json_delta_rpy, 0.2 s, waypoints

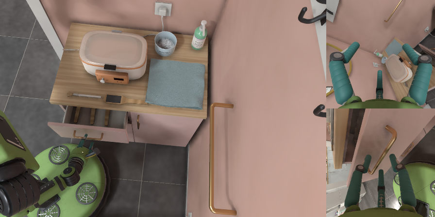R 291 -41 164, 58 58 -57, 41 -81 -41, 50. L 361 220 821, 58 -77 -28, -80 -47 -38, 102. Camera 318 -477 1396, 29 25 -92, 76 -65 7

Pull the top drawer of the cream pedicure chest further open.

{"right": {"position": {"x": 6.3, "y": 5.9, "z": -9.0}}, "left": {"position": {"x": 0.1, "y": 0.0, "z": -0.1}}}
